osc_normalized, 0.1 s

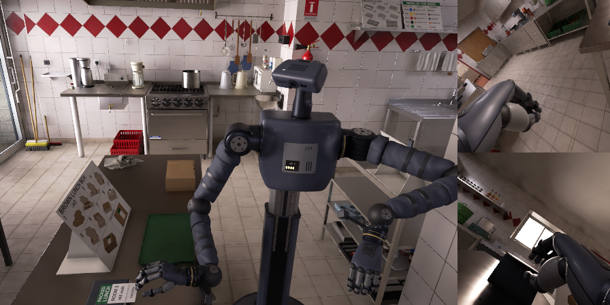R 455 -505 961, 27 -86 -44, 13 -42 90, 23, tips 15 28 124, 21 66 125, 4 67 125, -12 66 122, -27 68 109. L 486 119 1044, 15 -9 -98, -84 51 -18, 0, tips 15 -43 123, 22 -52 126, 4 -51 125, -13 -51 122, -28 -53 110. Base. Camera 1206 -241 1740, -93 -2 -38, -3 100 3

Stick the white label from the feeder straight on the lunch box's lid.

[0.001, -0.040, -0.004, 0.000, 0.000, 0.000, 0.62, 0.000, 0.029, -0.007, 0.000, 0.000, 0.000, 0.000, 0.000, 0.000, 0.000, 0.000, 0.000, 0.000, 0.000, 0.000, 0.000, 0.000, 0.000, 0.000, 0.000, 0.000, 1.00, 0.000, 0.000, 0.000, 0.000, 0.000, 0.000, 0.000, 0.000, 0.000, 0.000, 0.000, 0.000, 0.000, 0.000, 0.000, 0.000, 0.000, 0.000]
